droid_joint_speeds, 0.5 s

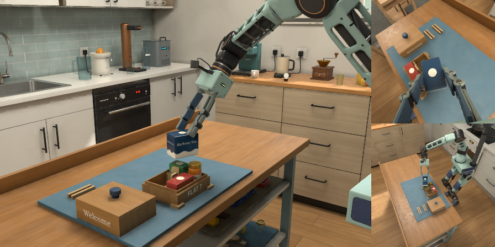R joints -44 36 -55 99 -109 -71 -111, 568 191 183, 17 56 -81, 96 -29 0, 52. Torso joints 365. Base. Camera -183 973 497, 67 -69 -27, -72 -70 -1

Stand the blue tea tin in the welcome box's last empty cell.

[0.07, 0.24, 0.19, -0.43, -0.07, -0.31, -0.20, 0.66, 0.002, 0.000, 0.000, 0.000]
